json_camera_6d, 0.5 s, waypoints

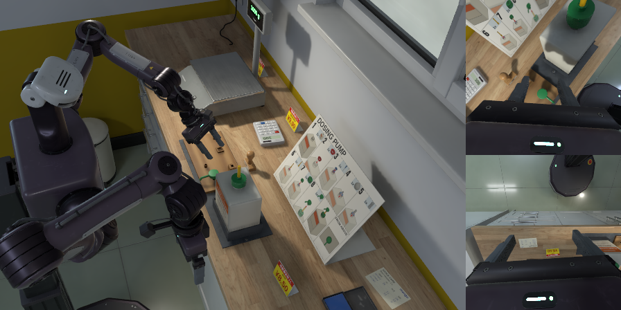R -100 239 1125, -3 72 70, -41 -65 64, 110. L -61 -18 1639, 51 74 44, -59 68 -44, 54. Base. Camera 2248, 3 -71 -70
{"right": {"position": [-0.100, 0.239, 1.125], "rotation": [-0.911, 0.267, -0.313, -0.411, -0.646, 0.644], "gripper": 0.110}, "left": {"position": [-0.061, -0.018, 1.639], "rotation": [0.620, 0.039, -0.783, -0.593, 0.676, -0.437], "gripper": 0.054}, "base": [0.000, 0.000, 0.000]}

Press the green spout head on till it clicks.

{"right": {"position": [-0.101, 0.239, 1.125], "rotation": [-0.911, 0.267, -0.313, -0.410, -0.645, 0.644], "gripper": 0.110}, "left": {"position": [-0.080, 0.028, 1.733], "rotation": [0.681, -0.448, -0.579, -0.107, 0.721, -0.684], "gripper": 0.054}, "base": [0.000, 0.000, 0.000]}
